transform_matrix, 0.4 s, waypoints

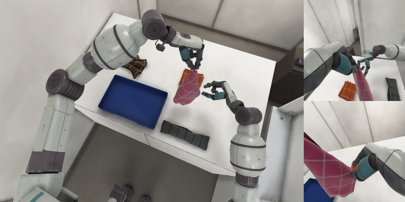R 867 -142 990, -7 82 -57, 100 9 1, 10, tips 22 37 153, 23 79 155, 9 54 93. L 839 -41 1205, -17 -38 -91, -62 76 -20, 0, tips 21 -50 154, 26 -67 156, 9 -56 78. Base. Camera 404 -83 1847, 30 20 -93, 45 -89 -4
right matrix: -0.056 0.996 -0.071 0.867 0.565 0.090 0.820 -0.142 0.823 0.006 -0.568 0.990; gripper: 0.010; thumb: 0.022 0.037 0.153; index: 0.023 0.079 0.155; middle: 0.009 0.054 0.093
left matrix: -0.763 -0.623 -0.169 0.839 -0.532 0.755 -0.383 -0.041 0.366 -0.202 -0.908 1.205; gripper: 0.000; thumb: 0.021 -0.050 0.154; index: 0.026 -0.067 0.156; middle: 0.009 -0.056 0.078
base: 0.000 0.000 0.000

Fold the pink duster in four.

right gripper: 0.009; thumb: 0.022 0.036 0.154; middle: 0.009 0.055 0.094
left matrix: -0.764 -0.623 -0.169 0.839 -0.532 0.755 -0.383 -0.041 0.366 -0.203 -0.908 1.205; thumb: 0.023 -0.071 0.146; index: 0.028 -0.047 0.148
